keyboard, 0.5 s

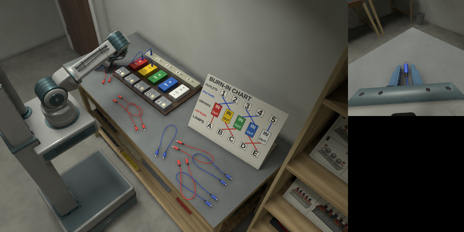R -514 1148 1425, -81 58 1, 0 -1 100, 24. Base. Camera 1164, -1 75 66, 100 1 0

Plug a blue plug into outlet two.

> r1 x24
